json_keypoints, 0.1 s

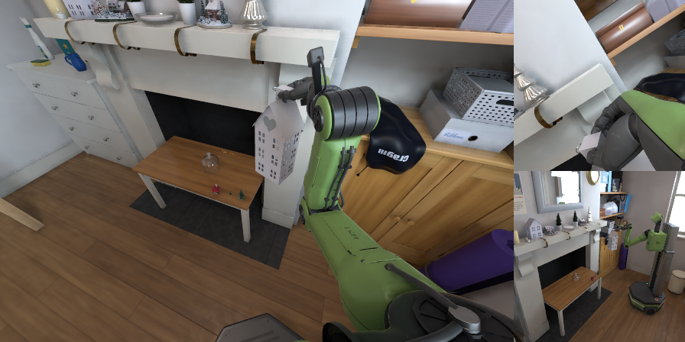R 549 -207 664, 83 42 -37, 48 -88 8, 20, tips 16 27 124, 23 61 126, 7 62 125, -10 43 56. Base. Head -14 45. Camera 130 -21 841, 69 -17 -70, -25 -97 0
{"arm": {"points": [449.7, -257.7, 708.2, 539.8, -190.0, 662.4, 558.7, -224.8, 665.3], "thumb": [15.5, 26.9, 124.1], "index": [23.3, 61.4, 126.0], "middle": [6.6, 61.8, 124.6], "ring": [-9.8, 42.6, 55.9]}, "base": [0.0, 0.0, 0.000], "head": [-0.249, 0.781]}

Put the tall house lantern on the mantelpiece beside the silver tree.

{"arm": {"points": [448.7, -257.5, 729.9, 542.4, -196.5, 684.8, 554.3, -218.3, 686.7], "thumb": [21.5, 63.8, 108.2], "index": [20.0, 39.4, 117.0], "middle": [5.2, 47.4, 118.2], "ring": [-9.8, 42.3, 55.7]}, "base": [0.3, 0.0, 0.000], "head": [-0.248, 0.779]}
